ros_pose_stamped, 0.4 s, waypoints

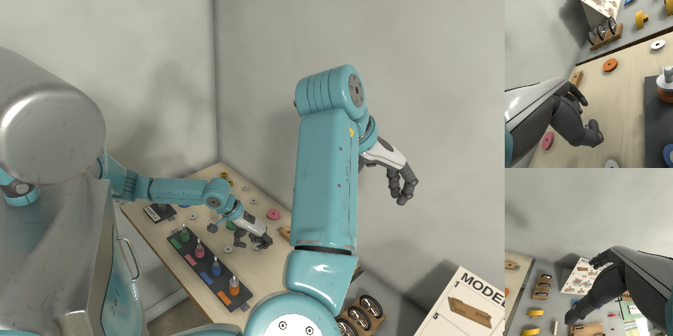R 552 -30 1295, 0 0 -100, 100 0 0, 96, tips 15 -12 123, 21 106 124, 4 106 125. L 440 278 851, 0 0 -100, -96 29 1, 20, tips 17 -22 106, 17 -72 107, 6 -43 74. Base. Camera 261 -415 1670, 19 79 -59, 98 -22 3
right_pose: {position: {x: 0.5523, y: -0.0297, z: 1.2951}, orientation: {x: -0.707, y: -0.707, z: 0.001, w: 0.000}}
right_gripper: {position: 0.0960}
right_thumb: {thumb_x: 0.0150, thumb_y: -0.0120, thumb_z: 0.1231}
right_index: {index_x: 0.0212, index_y: 0.1056, index_z: 0.1243}
right_middle: {middle_x: 0.0040, middle_y: 0.1063, middle_z: 0.1253}
left_pose: {position: {x: 0.4398, y: 0.2784, z: 0.8507}, orientation: {x: 0.597, y: -0.802, z: -0.002, w: 0.001}}
left_gripper: {position: 0.0203}
left_thumb: {thumb_x: 0.0167, thumb_y: -0.0223, thumb_z: 0.1063}
left_index: {index_x: 0.0167, index_y: -0.0719, index_z: 0.1074}
left_middle: {middle_x: 0.0060, middle_y: -0.0433, middle_z: 0.0737}
base: {forward: 0.0000, left: 0.0000, turn_left: 0.000}

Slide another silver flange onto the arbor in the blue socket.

right_pose: {position: {x: 0.5525, y: -0.0297, z: 1.2950}, orientation: {x: -0.707, y: -0.707, z: 0.001, w: 0.001}}
left_pose: {position: {x: 0.4659, y: 0.3189, z: 0.8203}, orientation: {x: 0.597, y: -0.802, z: -0.002, w: -0.001}}
left_gripper: {position: 0.0205}
left_thumb: {thumb_x: 0.0164, thumb_y: -0.0218, thumb_z: 0.1070}
left_index: {index_x: 0.0166, index_y: -0.0719, index_z: 0.1078}
left_middle: {middle_x: 0.0060, middle_y: -0.0433, middle_z: 0.0738}
base: {forward: 0.0001, left: 0.0000, turn_left: 0.000}
